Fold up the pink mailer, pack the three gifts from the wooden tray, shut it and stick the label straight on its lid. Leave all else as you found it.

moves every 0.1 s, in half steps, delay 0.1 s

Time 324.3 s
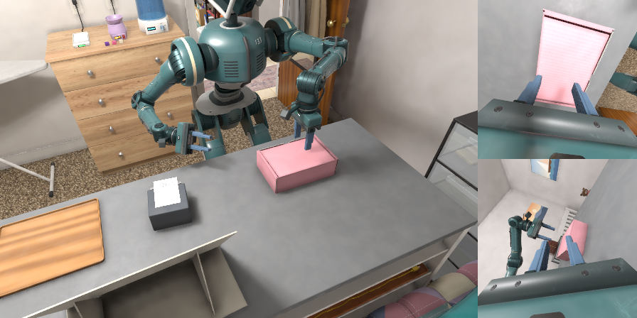C541 R473666459587490453484586451033e392677553 L552661453500600499464500593060e586613519

R436518467526524485500
R435520462528524486497
R433524460527524488500
R433524460527524488500
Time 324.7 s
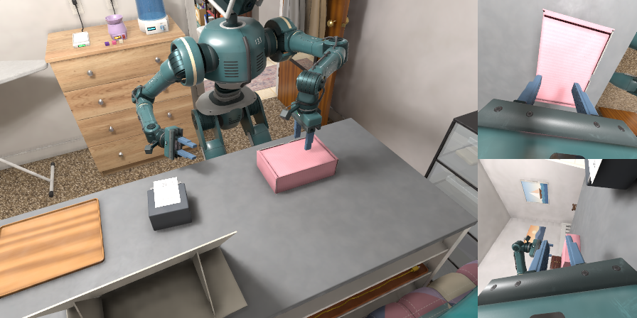C541 R459670452577493436486595472032e391674558 L552661453500600499464501593060e586613519

R431526460527524488500e492490500
R432526458527524488500
R432526458525524487500e486486491
R437524463525522487500e482480488
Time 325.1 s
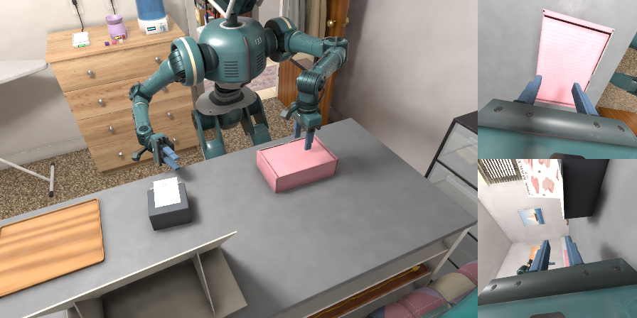C541 R445675443564501424492600494030e389671558 L552661453500600499464500593060e586613519

R460516477516514493500e485486493
R485506493e493492496
R498500500500502500500
hold
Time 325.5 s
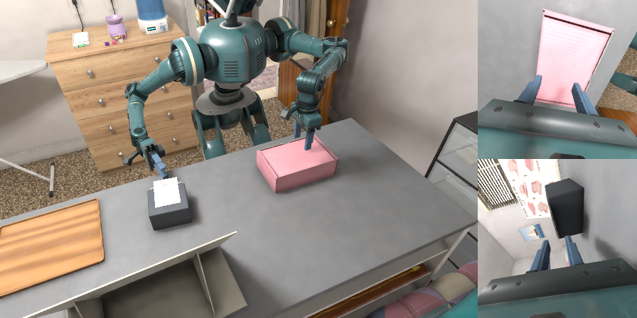C541 R436679438557507418498600507030e386669556 L552661453500600500464500593060e586613519

hold
R506500475498500500496
R509500451496498499492
R510502447
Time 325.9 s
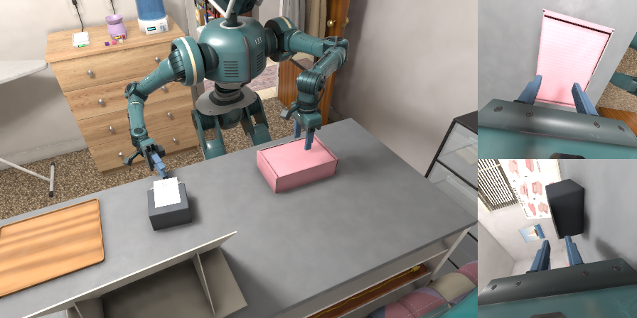C541 R436678436556506417498600506026e386669554 L552661453500600499464501593060e586613519

R507502459
R505500479
hold
R500500500
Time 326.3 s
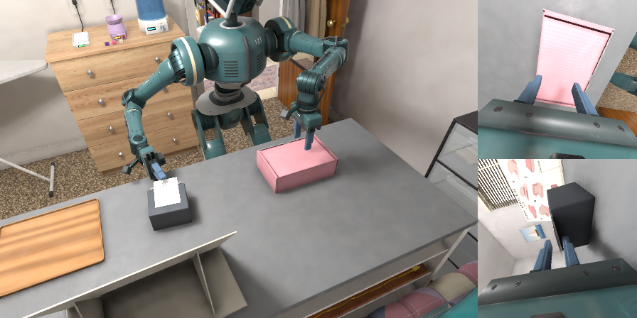C541 R438678427557505418498600505022e385671545 L552661453500600499464501593060e586613519

R500500500500502500493
hold
R500500500500500500500
R500500500500500500494
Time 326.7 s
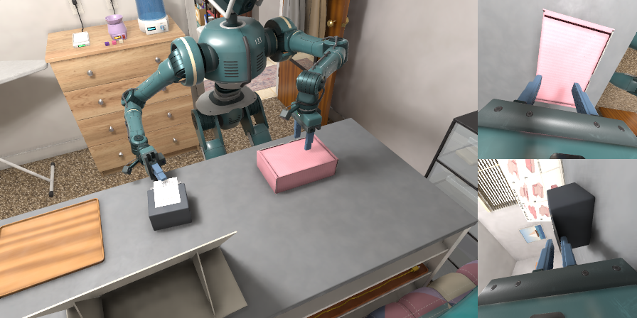C541 R438678427556505417498600505015e385671545 L552661453500600499464501593060e586613519

hold
R500500500500500500497
hold
hold
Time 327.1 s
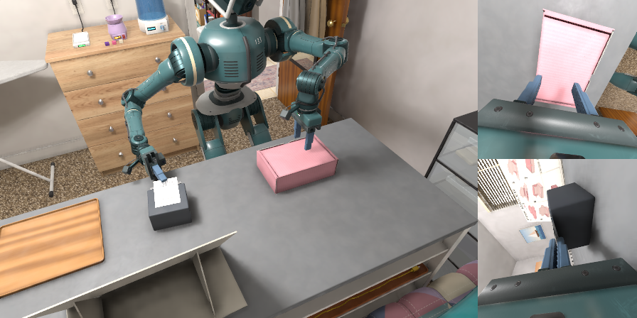C541 R438678427556505417498600505001e385671545 L552661453500600499464501593060e586613519

hold
hold
hold
hold
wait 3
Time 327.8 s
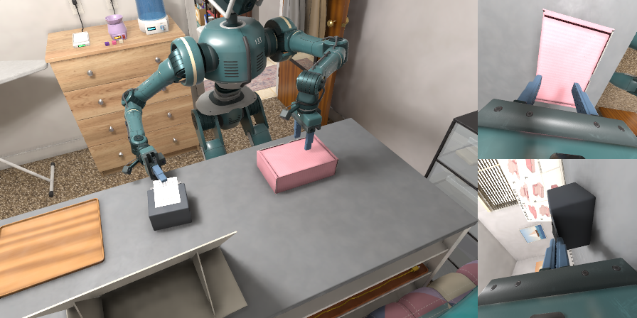C541 R438678427556505417499600505001e385671545 L552661453500600499464501593060e586613519

hold
hold
hold
hold
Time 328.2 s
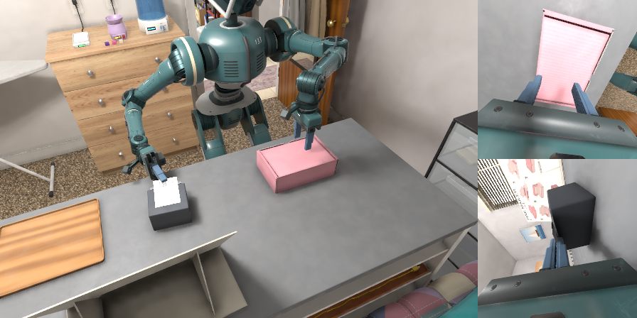C541 R438678427556505417499600505001e385671545 L552661453500600499464501593060e586613519

hold
hold
hold
hold
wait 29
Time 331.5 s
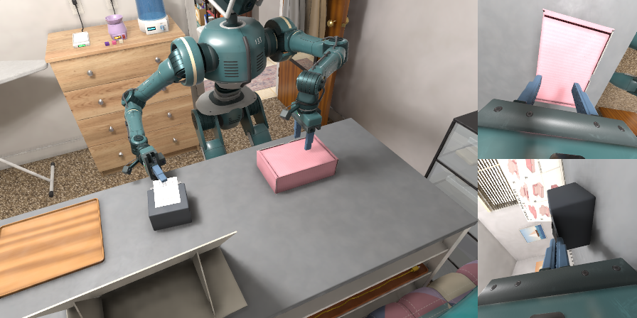C541 R438678427556505418499600505001e385671545 L552661453500600499464501593060e586613519

hold
hold
Re507510504
R498498502502500500500
R498490502506500501500
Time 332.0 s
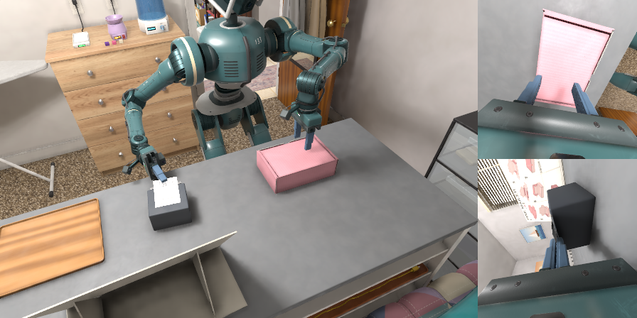C541 R438678427556505418499600505001e386672545 L552661453500600499464501593060e586613519

R498478502510500502500
R498468502510500502500
R502458502
R501446504
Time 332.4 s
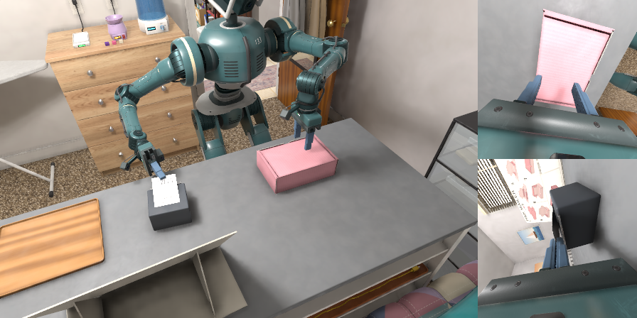C541 R437674427556510418497599510000e379663543 L552661453500600499464501593060e586613519

R508440508496500499500
R529448515492498498500
R553466520492498498500
R572484525
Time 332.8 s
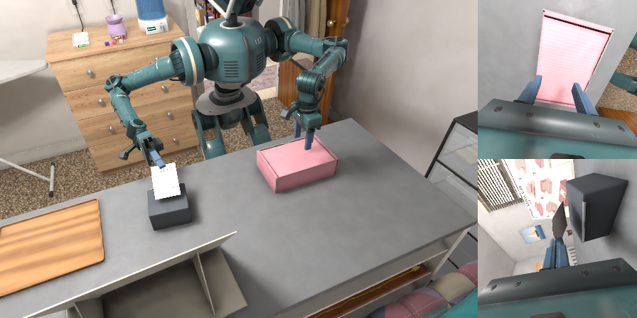C541 R440663429557508418498600508000e374652541 L552661453500600499464501593060e586613519

R585496530498498500500e483454447
R587500530e493478443
R586500526500496500500e503498435
R585502513e508504420
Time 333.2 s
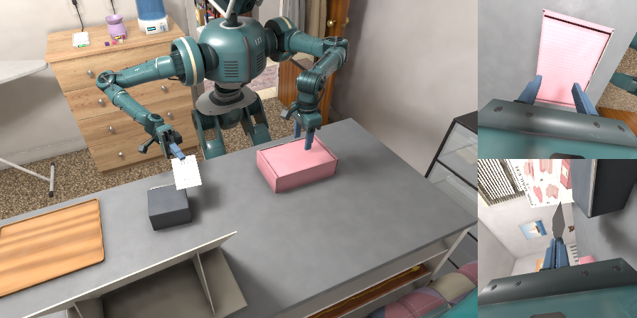C541 R457661435558506419498600506000e371644531 L552661453500600499464501593060e586613519

R576502501500496500500e512498410
R556500498
R537502498
R533500499
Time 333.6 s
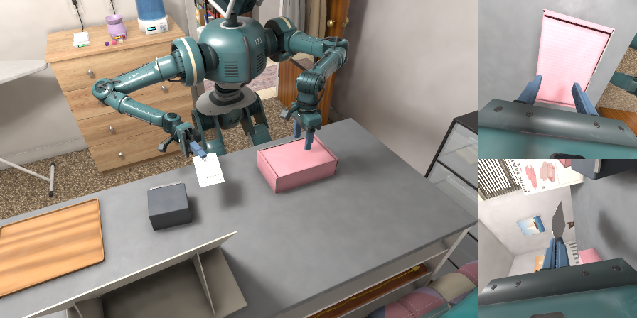C541 R472661437559506420498600506000e374644514 L552661453500600500464500593060e586613519

R533500499
R535500500502498498500e521468437
R529502498500498500500e519484453
R525500500e516510473
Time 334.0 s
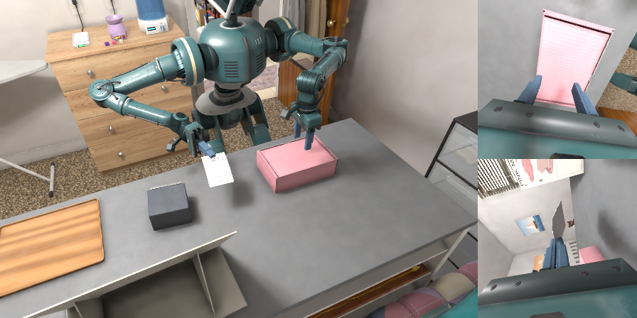C541 R480662437560506420498600507000e377638501 L552661453500600499464501593060e586613519

R528502504e513538489
R531500507
R532500505
R530500505
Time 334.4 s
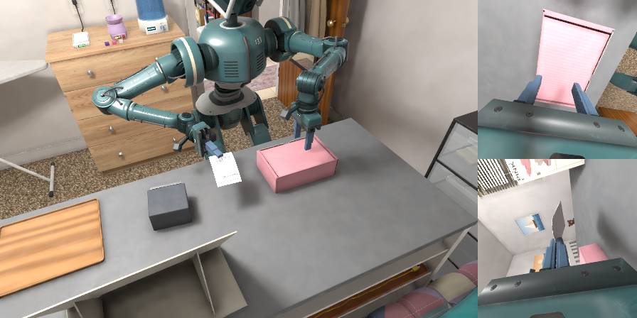C541 R485662437560506420498600506000e380644498 L552661453500600499464501593060e586613519

R528500504500498500500
R535500508
R563502519
R589502533500498500500
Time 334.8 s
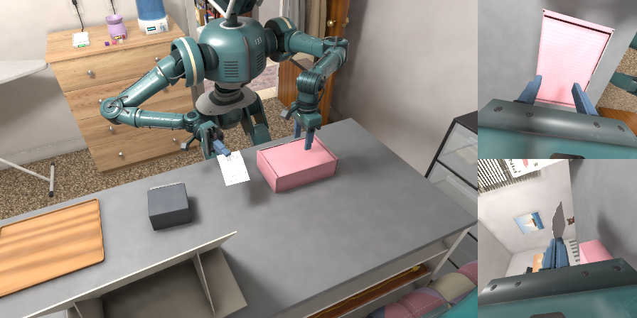C541 R492662438560506421498600506000e385656497 L552661453500600499464501593060e586613519

R598502547500496500500
R589504557500496500500
R578506563500496500500
R568508563
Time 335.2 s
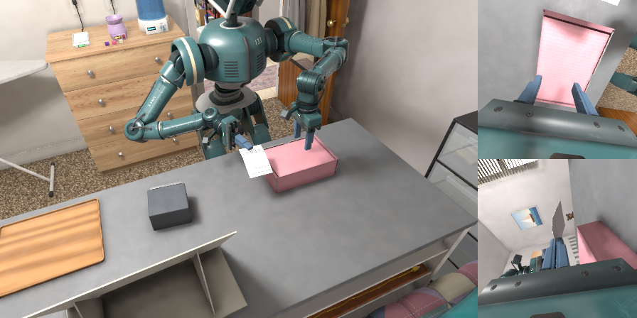C541 R511663448562506422498600506000e404677494 L552661453500600500464501593060e586613519

R568512555500496498500
R574512546500496498500
R580514537500496500500e588544520
R585514532500496500500
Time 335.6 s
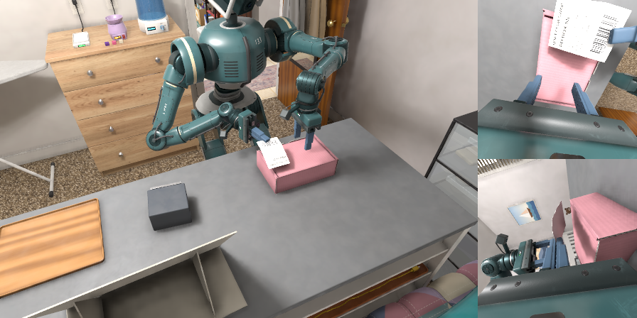C541 R526665459564506423498600506000e421689497 L552661453500600499464501593060e586613519

R585514530500496500500
R578514528
R547508519
R515502507500498500500
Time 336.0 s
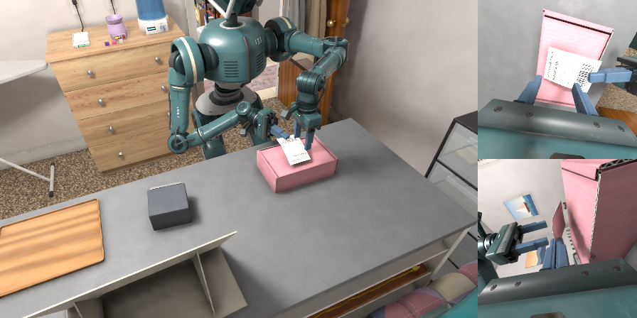C541 R543668466565506424498600506000e440696501 L552661453500600500464501593060e586613519

hold
hold
hold
R500504498
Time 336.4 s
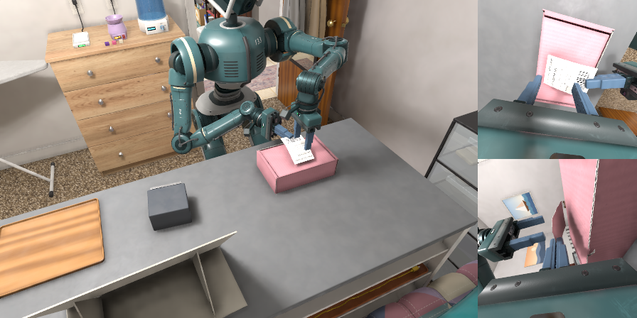C541 R545668467566506425498600506000e441696501 L552661453500600499464501593060e586613519

R501518496502500500500
R501532496 L500502500500500500486
R498534498 L501514496
R500526498 L502526492502500500474
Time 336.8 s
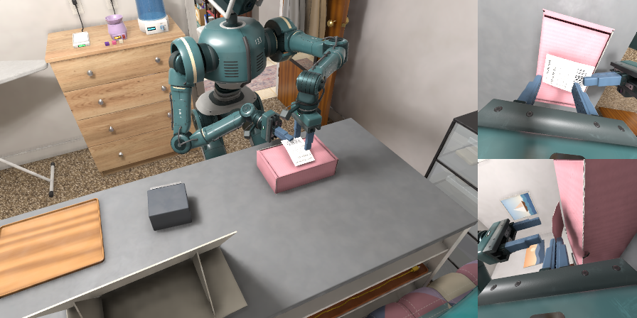C541 R546672466566507425497600507000e440696502 L552661453500600499464501593058e586613519

R500516498 L500534490
R500506500 L500534490500500500478
L502534492
L502532492500500500484
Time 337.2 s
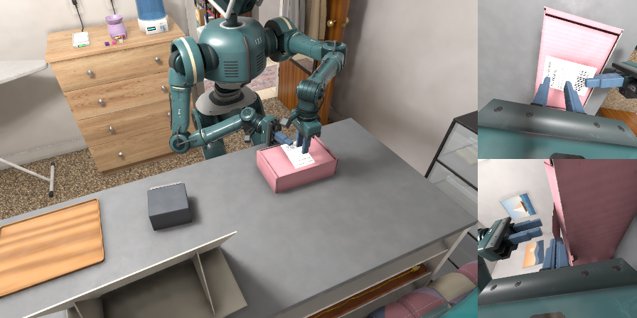C541 R545675466566507425497600507000e439697503 L552668451500600500464500593023e585617518

L502534492
L502532492
L501528494
L500526498
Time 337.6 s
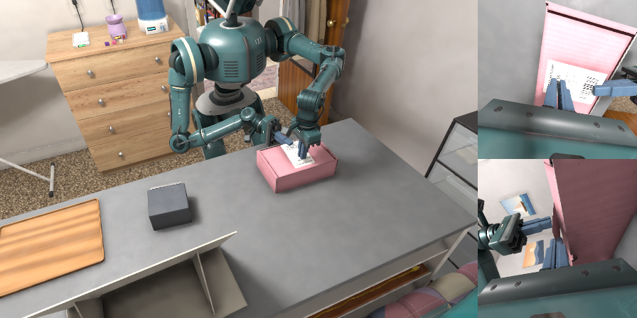C541 R545675466566507425497600507000e439697503 L552675449500600501464499593005e584621517

L500524500
R500500500500500500509 L500522500
R500496500 L500516500
R500494500
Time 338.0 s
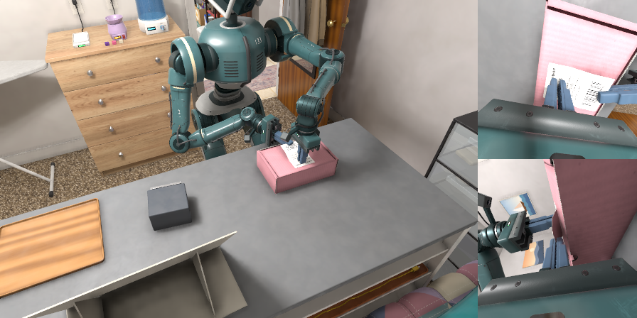C541 R545675466566507425497600507002e439697503 L552678449500600500464500593005e583623517

R500494498
R500498502
R491498522
R478498544 L500512502
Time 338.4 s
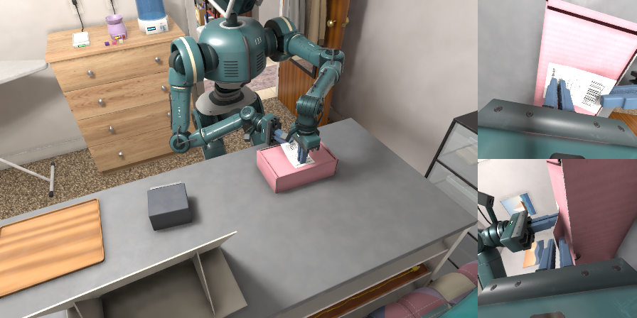C541 R545674466566507425497600507009e439697503 L552679449500600500464500593005e584623517

R455488537 L495496513
R436480518500500500508 L490482526e518482510
R426474501 L485486540e525482514
R428472490500500500522 L484500543
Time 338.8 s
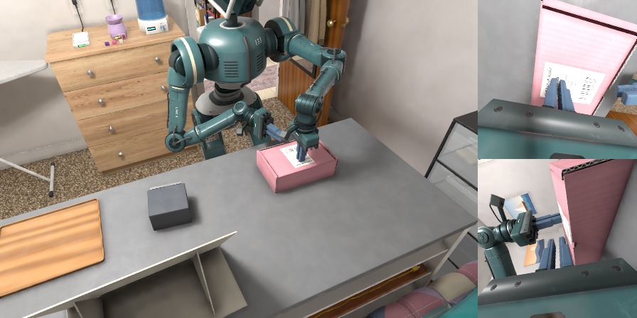C541 R537672473566507425497600507009e431697506 L551677451500600500464500593005e585622518

R455472465 L489520530
R476472443500500500520 L495528513
R479472430 L500520502
R470472423500500500520 L500512502
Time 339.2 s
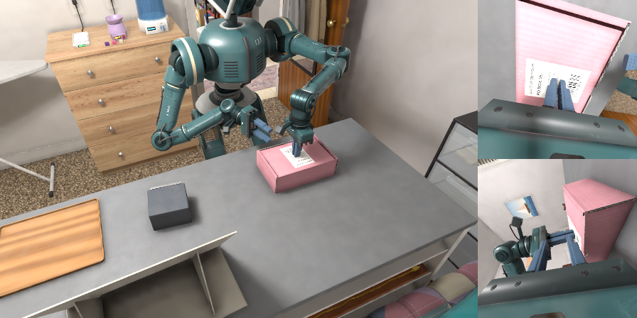C541 R526666467566507425497600507040e421692501 L549679457500600500464500593005e590622521

R455472420 L497496512
R446474422 L493482523
R462482452 L486484534
L484500542
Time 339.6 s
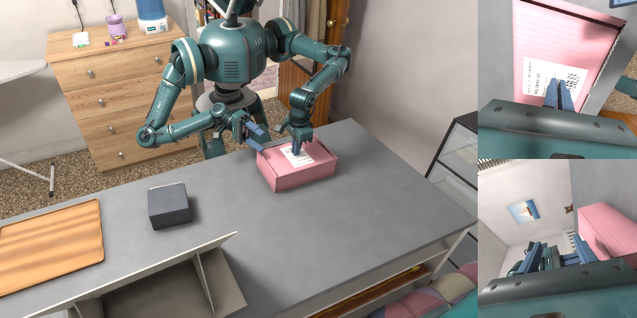C541 R517660450566507425497600507060e410680491 L548678460500600500464500593005e591621521

L489520530
L495528511
L500520502
L500508502500500500504
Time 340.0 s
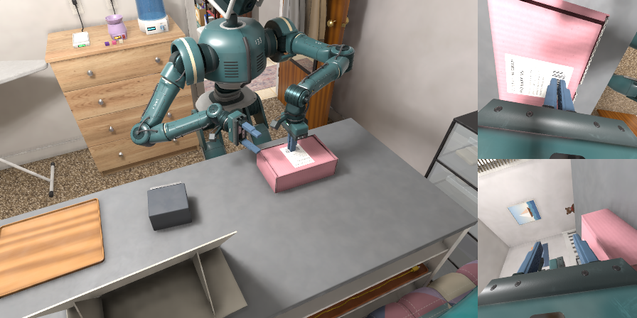C541 R516659448566507425497600507060e407678491 L546679466500600500464500593004e594622523

L503480503502498500500e502480502
L513446505502496500514
L535430518500490500500
L552440531500484500522
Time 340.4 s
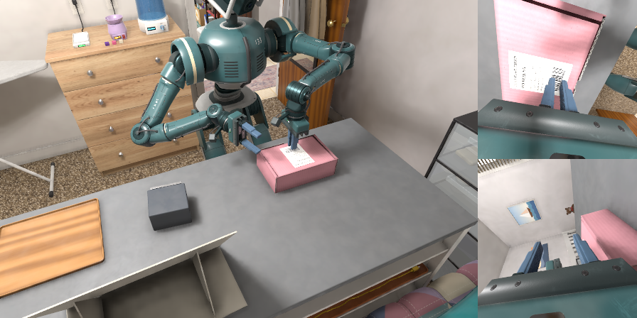C541 R516659448566507425497600507060e407678491 L547674466500600500462500593016e595618524

L568450536500478500500
L569454538502476500524
L571454541500476500500
L571454541500478500523e542476557
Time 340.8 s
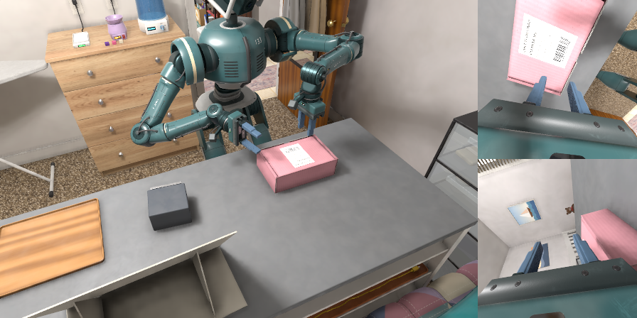C541 R516659448566507425497600507060e407678491 L560663474500600500449500586046e604614534

L571454541502478500500
L565458538502478500500
L540474523500486500500
L515490507
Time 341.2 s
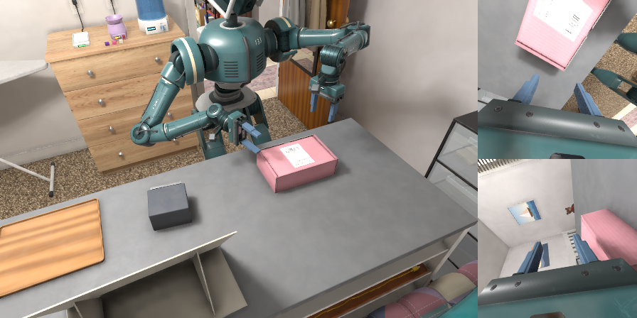C541 R516659448566507425497600507060e407678491 L574653482499600500436500577069e613610546

hold
L500502500502500498500
hold
L500500500
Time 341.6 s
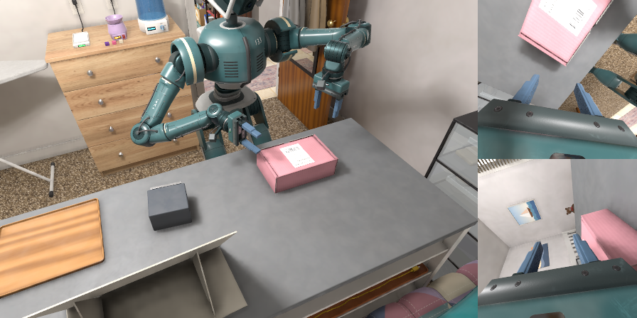C541 R516659448566507425497600507060e408678491 L576652483500600500434500575069e613609547

hold
hold
hold
hold
